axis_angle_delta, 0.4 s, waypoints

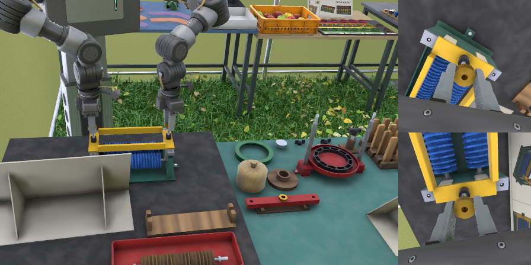R 459 -126 187, -1 0 -100, 97 -25 -1, 27. L 541 124 186, 0 0 -100, 100 -1 0, 27. Base. Camera 1658 -414 957, -72 43 -54, 47 88 7

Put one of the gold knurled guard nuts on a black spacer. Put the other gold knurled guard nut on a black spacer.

right position: -0.1 0.1 -0.2; rotation: 0.16 -0.99 -0.03 0.1; gripper: 0.0
left position: -0.1 0.0 -0.3; rotation: -0.25 -0.60 -0.76 0.4; gripper: 0.1
base: 0.0 0.0 0.0
